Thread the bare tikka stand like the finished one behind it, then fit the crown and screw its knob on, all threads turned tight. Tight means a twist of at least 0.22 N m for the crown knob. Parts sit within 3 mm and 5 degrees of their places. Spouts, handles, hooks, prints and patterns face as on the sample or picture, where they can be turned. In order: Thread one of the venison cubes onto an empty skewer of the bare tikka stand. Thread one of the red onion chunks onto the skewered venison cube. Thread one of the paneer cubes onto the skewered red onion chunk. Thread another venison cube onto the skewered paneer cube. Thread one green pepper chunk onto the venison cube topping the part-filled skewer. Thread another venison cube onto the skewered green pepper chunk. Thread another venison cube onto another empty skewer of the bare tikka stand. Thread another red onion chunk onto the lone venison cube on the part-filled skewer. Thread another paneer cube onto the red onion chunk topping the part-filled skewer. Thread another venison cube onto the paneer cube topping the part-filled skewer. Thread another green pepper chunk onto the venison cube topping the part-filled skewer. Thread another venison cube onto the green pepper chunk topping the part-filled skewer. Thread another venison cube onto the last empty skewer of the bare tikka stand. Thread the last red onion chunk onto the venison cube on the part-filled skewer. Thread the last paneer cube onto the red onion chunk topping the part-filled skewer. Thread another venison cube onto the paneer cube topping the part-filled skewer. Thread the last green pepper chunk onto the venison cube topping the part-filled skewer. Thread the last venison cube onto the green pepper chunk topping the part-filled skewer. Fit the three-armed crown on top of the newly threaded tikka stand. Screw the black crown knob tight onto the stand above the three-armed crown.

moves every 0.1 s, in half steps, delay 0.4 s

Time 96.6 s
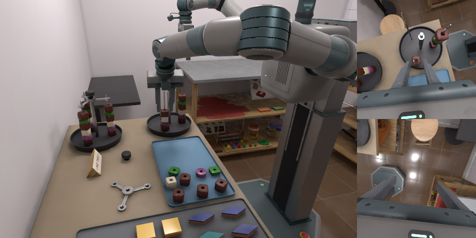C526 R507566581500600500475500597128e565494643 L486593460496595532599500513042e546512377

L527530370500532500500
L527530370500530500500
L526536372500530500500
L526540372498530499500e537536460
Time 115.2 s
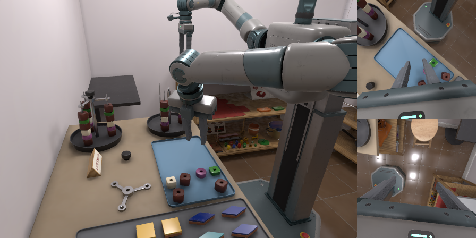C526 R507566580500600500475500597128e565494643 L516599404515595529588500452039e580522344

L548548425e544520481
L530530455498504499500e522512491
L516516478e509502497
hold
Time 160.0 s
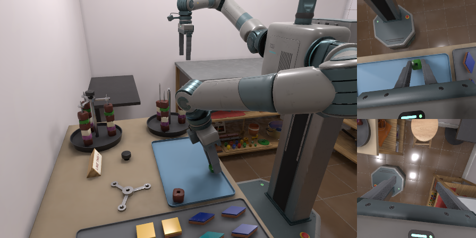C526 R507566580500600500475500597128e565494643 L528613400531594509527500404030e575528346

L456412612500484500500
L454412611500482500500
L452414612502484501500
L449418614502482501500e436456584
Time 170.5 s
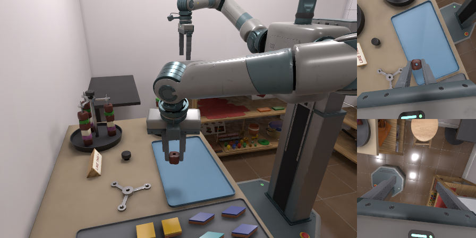C526 R507566580500600500475500597128e565494643 L495597393500595532600500501029e576518347

L484428623500494500500e451450557
L484430623e449450563
L486434624502494501500e451450566
L485438626e449454571
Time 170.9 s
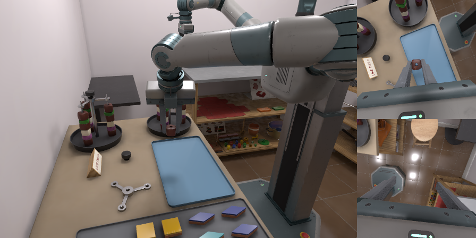C526 R507566580500600500475500597128e565494643 L492585413499595532600500504029e569509354

L485446628502494501500
L481454631502494501500
L480464635502494501500
L478472636500494500500e443474595
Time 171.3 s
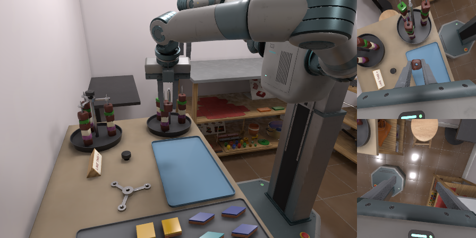C526 R507566581500600500475500597128e565494643 L489574434498595532600500507029e562501365

L478482636e441480600
L476490635500494500500e444484606
L473500637e443494607
L473508632501496503500e445502608
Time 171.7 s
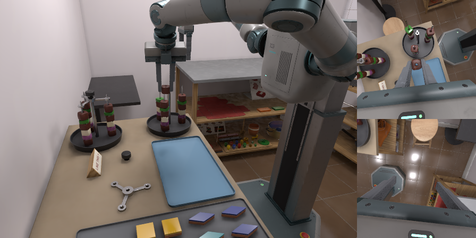C526 R507566581500600500475500597128e565494643 L486568456497595532599500510029e553495379

L474516614e450510597
L480518590501498503500
L489512553
L496506526
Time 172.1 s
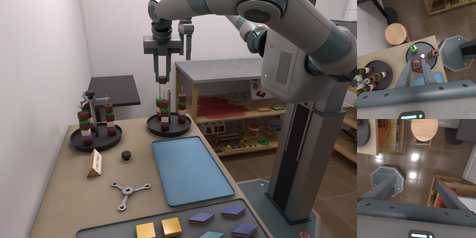C526 R507566581500600500475500597128e565494643 L481567478496595532599499513029e544493396

hold
L504498499
hold
hold
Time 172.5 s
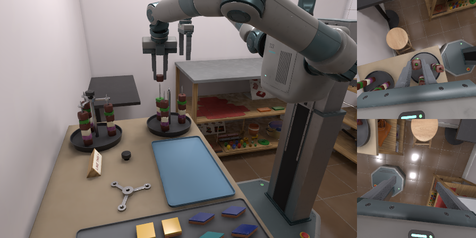C526 R507566581500600500475500597128e565494643 L478570490496595532599500514029e539494406

L503502499
L503506499
L503518499
L503528499
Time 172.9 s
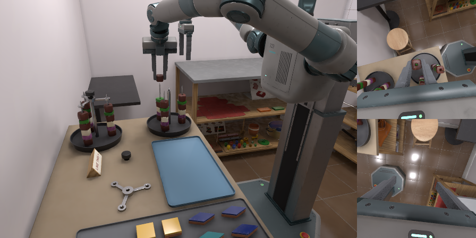C526 R507566581500600500475500597128e565494643 L479570490495595532599500514029e539494406

L503546499
L503560499
L505580497
L505596497
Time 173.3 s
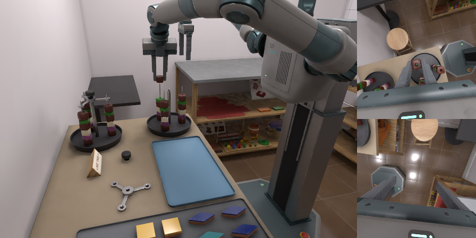C526 R507566581500600500475500597128e565494643 L479572490495595532599500514029e539495406

L505588497e482544504
L505568497e485532508
L505542497
hold
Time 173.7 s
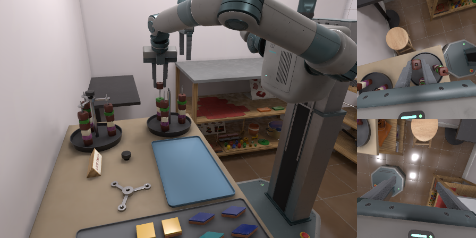C526 R507566581500600500475500597128e565494643 L478582490495594533599501514029e537500405

L505514497
hold
hold
L505504497
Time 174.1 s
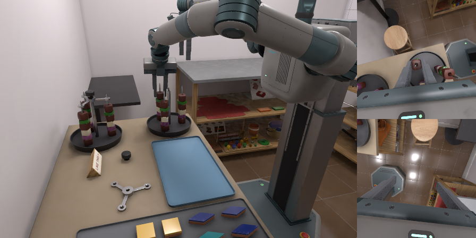C526 R507566581500600500475500597128e565494643 L478590490495594533599501514029e535503405

L505498497499500497510
hold
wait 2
L503490497
L503474491
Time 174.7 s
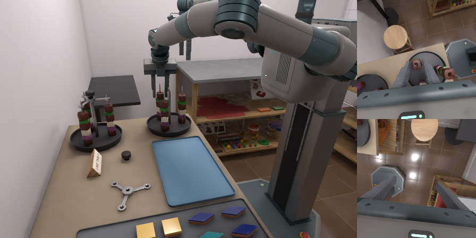C526 R507566581500600500475500597128e565494643 L478590490496595532599500514039e535504406

L501454479
L488440454
L474440428497502501506
L460458398496504501500
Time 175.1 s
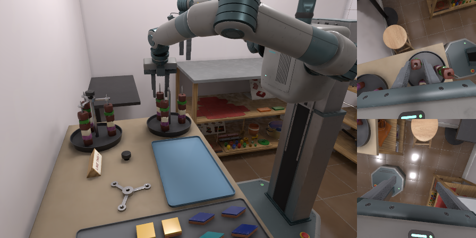C526 R507566581500600500475500597128e565494643 L479589490496595532599500514039e535503405

L455478382492506499500
L457496370490508499500e507518466
L465508366488508498500e506520468
L475516361486508497500e509518467
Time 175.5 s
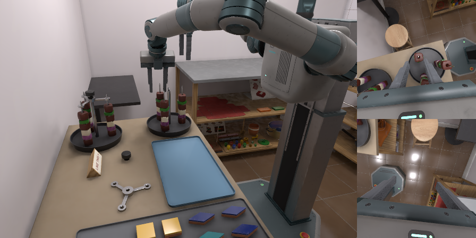C526 R507566581500600500475500597128e565494643 L475580480496595531599500513045e538501400

L484522360485508499500
L490526360485508499500
L494532361487510500500
L498538360485510499500
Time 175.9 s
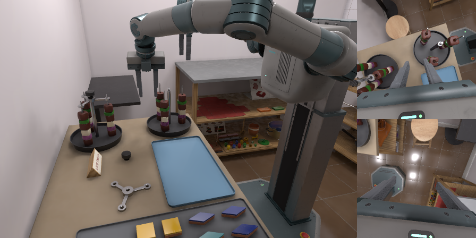C526 R507566581500600500475500597128e565494643 L468580459498597526600500509045e540504394

L500540361485510499500
L502540361485508499500e515524463
L502542363487508502500e515524463
L502544363487508502500e511526468
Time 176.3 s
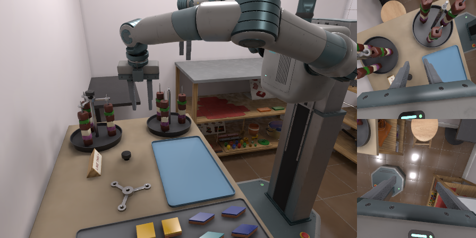C526 R507566581500600500475500597128e566494643 L466586436499598519600500503045e542508386

L501546365487508502500
L499548365485510499500
L496548366485510499500
L494552367487508500500
